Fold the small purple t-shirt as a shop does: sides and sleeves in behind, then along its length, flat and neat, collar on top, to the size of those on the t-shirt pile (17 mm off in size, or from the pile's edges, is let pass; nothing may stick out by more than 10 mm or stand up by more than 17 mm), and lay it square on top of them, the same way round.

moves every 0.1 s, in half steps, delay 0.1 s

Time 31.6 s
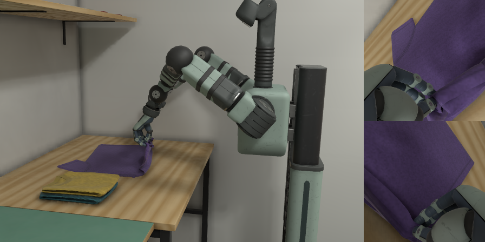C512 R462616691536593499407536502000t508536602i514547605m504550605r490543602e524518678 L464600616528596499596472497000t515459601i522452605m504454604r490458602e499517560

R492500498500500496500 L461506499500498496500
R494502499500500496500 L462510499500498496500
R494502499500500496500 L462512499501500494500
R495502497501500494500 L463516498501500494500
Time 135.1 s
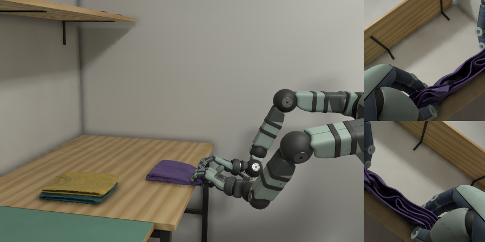C512 R522625607417554485445417511009t514533602i518553605m503557604r489555603e600555621 L517626577430554546556582489008t513467602i517448605m503445604r489446603e582572512

Rt499496502 Lt500503501r501506499
Rt499497501i500498500m500499500 Lt500502501i500501500
Rt500498501r501497499 Lt500502500r501503499
Lr500503499
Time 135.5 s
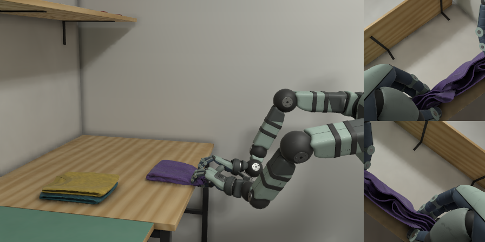C512 R522625607417554485445417511014t513528604i518553605m503557605r489554603e600555621 L517626577430554546556582489012t513472604i517449605m503446605r490447603e582572512

Rt500498500i500499500 Lt500502500
Rm500499500r500498499 Li500499500
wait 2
Ri500499500r500498499
hold
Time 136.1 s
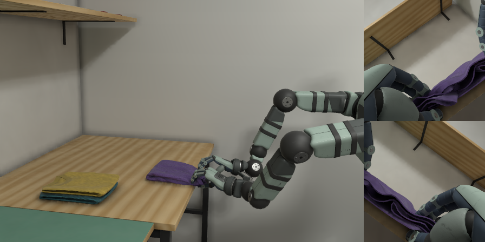C512 R522625607417554485444418511017t512525605i518553606m503557605r489556603e600555621 L516626577430554546556582489014t513473604i517448605m503446605r489447603e582572512

Rt500499501r500499499
hold
Rr500499500
Rr500499500
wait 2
R502500501499500497500t500502499i500498499m500498500 L503500499t500499500i500501500
R502498501t501509497i500494498m500496499r500498499 L503498499499500497500t500493498i500504499m500503499r501504498
R502498501499502497500t502516495i499490497m500494499r501497499 L502498501t501486496i500508498m501505499r501505498
R502496501t502519493i499488496m500493498r501496499 L504496502t502482493i500511496m501506498
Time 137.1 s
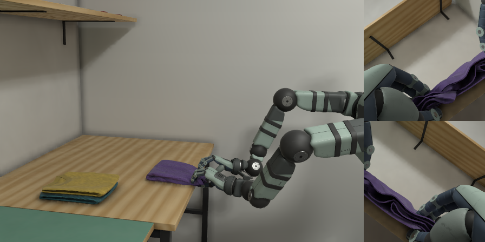C512 R522625607418555486443418512009t513532603i518551605m503555605r489555602e600554621 L516625577430555546556582488007t513469603i517450604m503447605r490448602e581571512

R503496499r500497499 L504496500
R504498500i500488496 L504496500m500505498
R504498500m500495498r500498500 Lt501488495
L503498499t501488495m500505498
